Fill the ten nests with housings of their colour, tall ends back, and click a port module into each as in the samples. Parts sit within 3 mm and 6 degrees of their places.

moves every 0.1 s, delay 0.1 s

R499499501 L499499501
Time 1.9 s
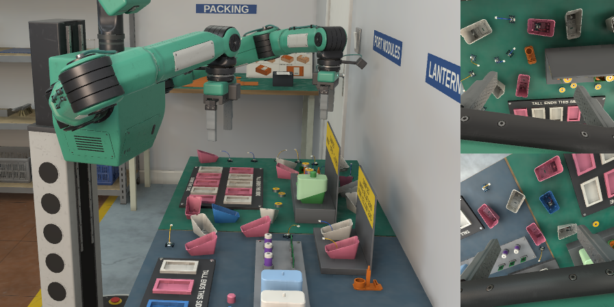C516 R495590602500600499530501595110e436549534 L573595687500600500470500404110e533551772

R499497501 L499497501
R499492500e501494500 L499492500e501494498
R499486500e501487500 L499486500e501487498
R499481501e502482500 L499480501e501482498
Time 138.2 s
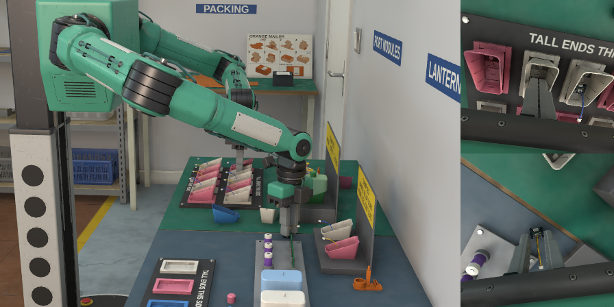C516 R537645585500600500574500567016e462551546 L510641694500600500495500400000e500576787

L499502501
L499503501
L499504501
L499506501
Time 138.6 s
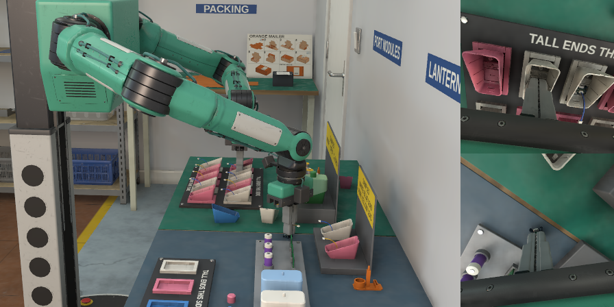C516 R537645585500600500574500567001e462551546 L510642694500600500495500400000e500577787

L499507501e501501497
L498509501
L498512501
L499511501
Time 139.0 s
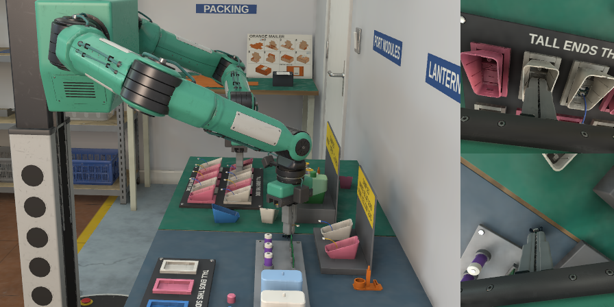C516 R536645585500600500574500567001e462551546 L510643694500600500495500400000e500577786

hold
L499506501
L499500501
L499498501
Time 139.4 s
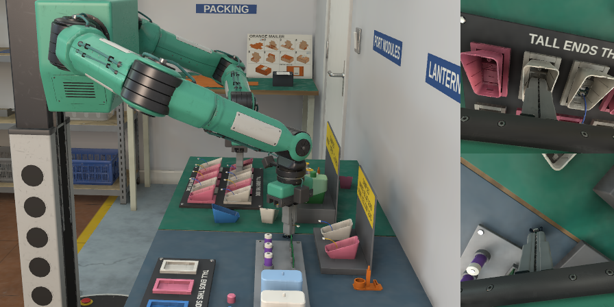C516 R537645585500600500574500567001e462552546 L510643694500600500495500400000e500577786

L499496501
hold
hold
hold
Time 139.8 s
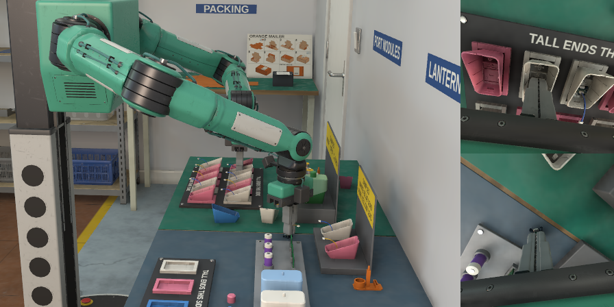C516 R537645585500600500574500567001e462551545 L510642694500600500495500400000e500576787

hold
L500501500500501500500
L500503500500502500500
L500502500
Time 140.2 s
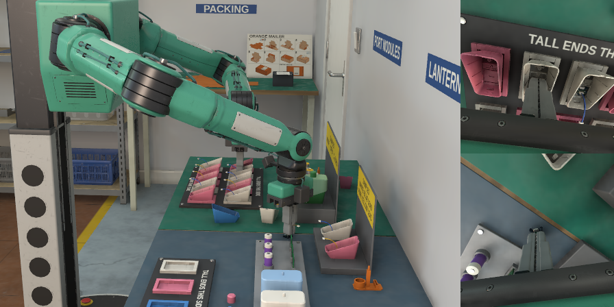C516 R537645585500600500574500567001e462551545 L510642694500600500494500400000e500576786

hold
hold
L500500501500500500510
L500500501500500500508
hold
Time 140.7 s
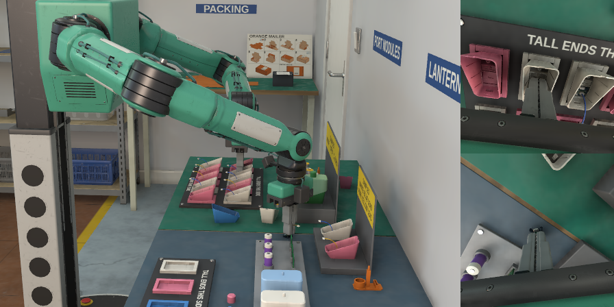C516 R537645585500600500574500567001e462551545 L510643694500600500493500400006e500577786

hold
R499499501
hold
R499493501 L498493501
R499483501 L499483501
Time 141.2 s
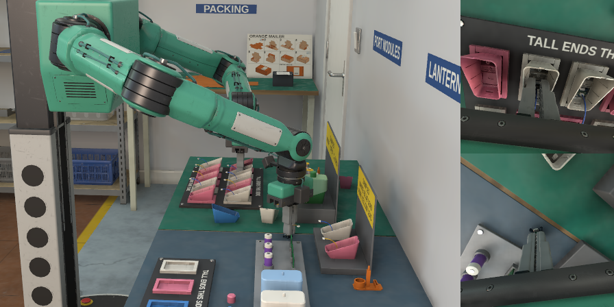C516 R537645585500600500574500567001e462551545 L510643694500600500493500400007e500577786

R499471500 L500474502500502499500
R499463501e498484497 L502468504500504500500
R495461506500506500500 L509468510500507500500
R487467513500514500500 L520473521500513500500
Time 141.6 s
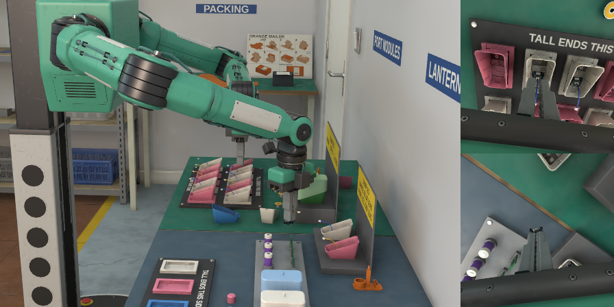C516 R537634585500600500574500567001e460546544 L511633694500600500490500400007e501572787

R479475522500523501500 L530481530500519500500
R471481531500531501500 L538487537500525500500
R466488535500537501500 L541493541500529500500
R466493536500541500500e499498499 L541496542500531500500e492484522
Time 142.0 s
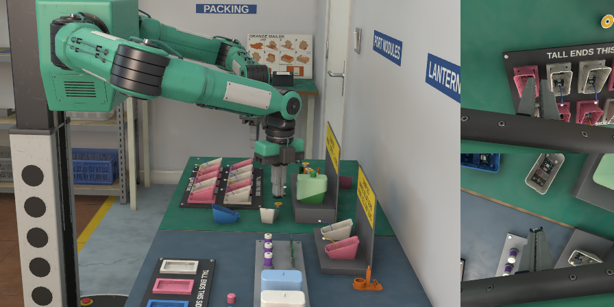C516 R528623594500600500592500539001e457542541 L523624706500600500463500407007e500563797

R466496535501543500500e502499501 L541499541500533500500e493486518
R467498534501545501500 L541500542500533500500e494490514
R468500534501545501500 L540503540500531500500e495494510
R468500534500545501500 L540505540500529499500e497496506
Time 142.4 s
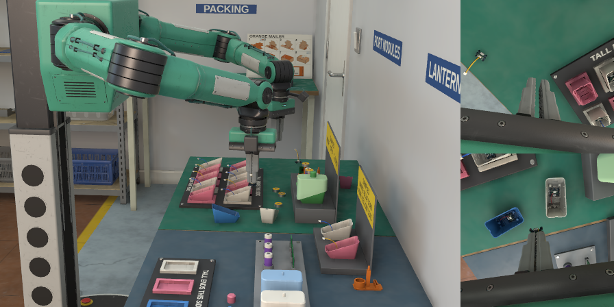C516 R514621609500600500597500475001e456542541 L542623724499600500423499436007e496557805

R467500534500545501500 L535510535500524499500
R467501534500545500500 L527516528500518499500
R465501535500544501500 L518518519500513500500
R465502536501542501500e519510515 L509516509500508500500
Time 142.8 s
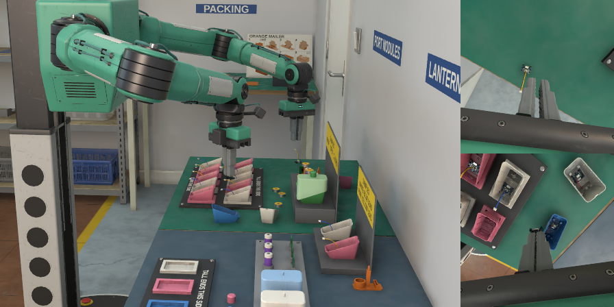C516 R499621625500600500559500419001e460545543 L558628740500600500405499467007e495557808

R466502535501537500500 L502512503501504499500
R469502531500529500500
R475502525500521501500 L499500500
R483501517500513501500
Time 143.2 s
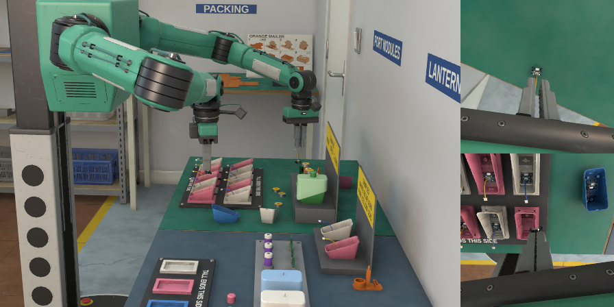C516 R485622640501600500508500400001e469551550 L561634742500600500403500475007e495559807

R489500510500507500500
hold
hold
hold
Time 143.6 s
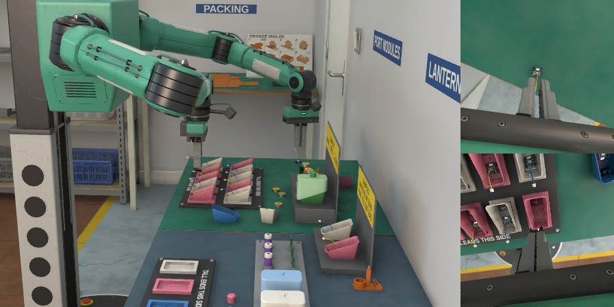C516 R480623645500600500495500400001e472553554 L561634743500600500403500475007e495559807

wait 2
R499500499 L499499499
hold
R499500499
hold
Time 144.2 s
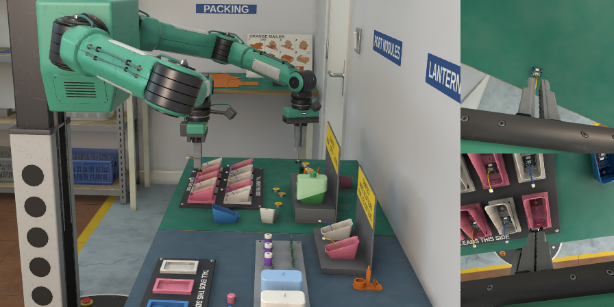C516 R480623644500600500495500400001e472553554 L561633742500600500403500475007e495559806

hold
L499507500499500500513
L499515501
L499520501
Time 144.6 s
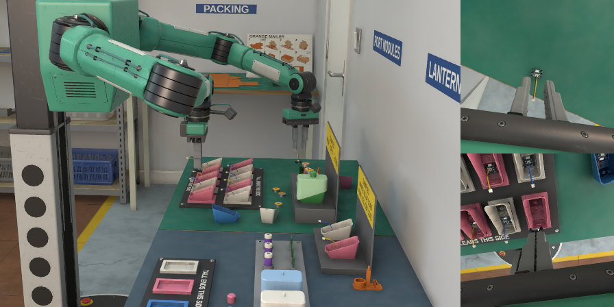C516 R480623644500600500495500400001e472553554 L561636742500600500403500475020e495560806

L499522500
L498517500
L499510500
L499504500
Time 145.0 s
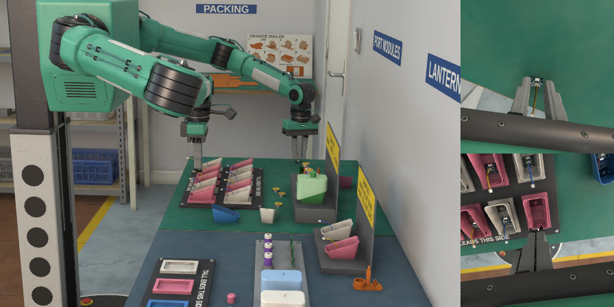C516 R480623644500600500495500400001e472554554 L561644742500600500403500475020e495564805

hold
hold
L499499500500500500480
hold
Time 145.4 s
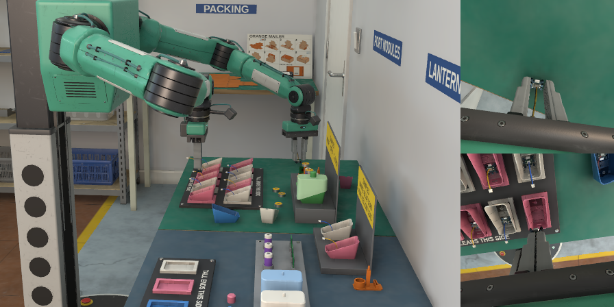C516 R480623644500600500495500400001e472554554 L561645742500600499403500475018e495565805

hold
hold
L499497500
L499489500
L499479500e502488502
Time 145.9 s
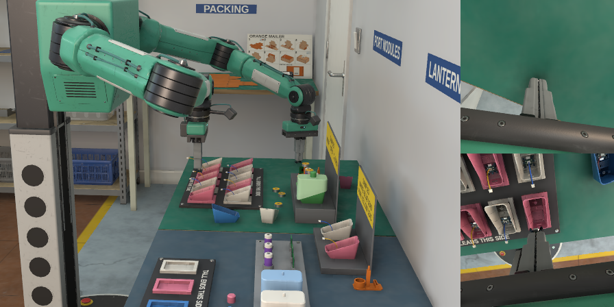C516 R480623644500600500495500400001e472554554 L560645742500600500403500475000e495565805

L499469500
L498463499500499500500
L491465495500494500500
L484471490500488500500
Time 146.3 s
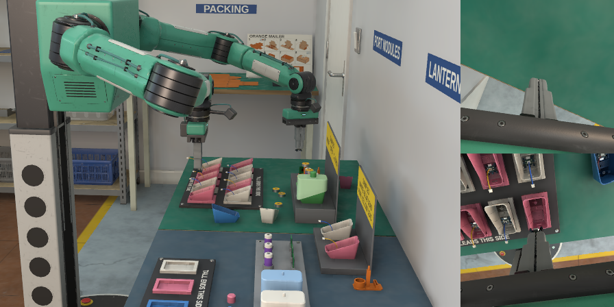C516 R480623644500600500495500400001e472553554 L560633742500600499403500474000e495558807

L472480482501481500500
L462487476501475500500
L457492473500470501500e500500500
L455496472499467501500
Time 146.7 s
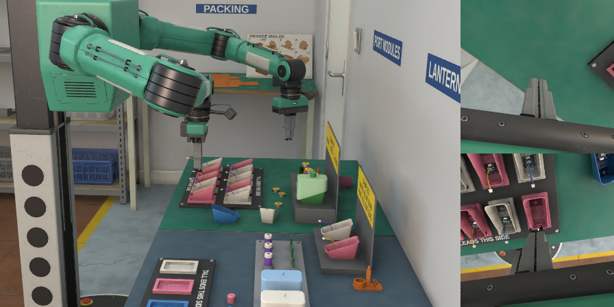C516 R480623644500600500495500400001e472553554 L549623735501600500414501449000e493556810

L455499471500465500500
L455501471500464500500
L455502472500466501500
L456504473500469501500
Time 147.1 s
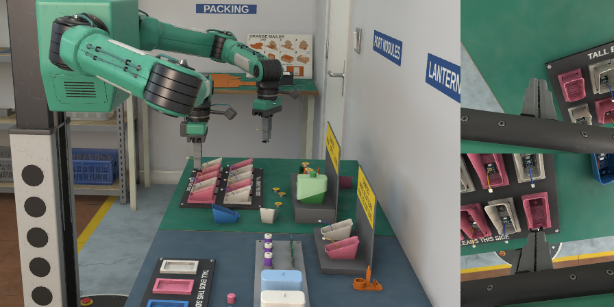C516 R480623644500600500495500400001e472553554 L529623722501600500452500412000e494559809

L462508476500475500500e505512488
L470511482500481500500
L481513489500488501500
L491512495500494501500
